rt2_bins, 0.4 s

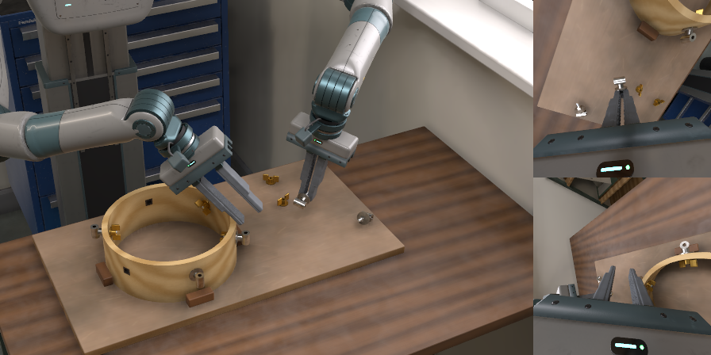R 723 111 169, 25 58 -77, -25 -73 -63, 32. L 606 290 82, -17 -10 -98, -75 -63 20, 7. Camera 1919 -360 1152, -75 32 -58, 39 92 1

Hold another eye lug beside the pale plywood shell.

0 129 132 132 121 112 150 191 173 74 149 38 129 148 255
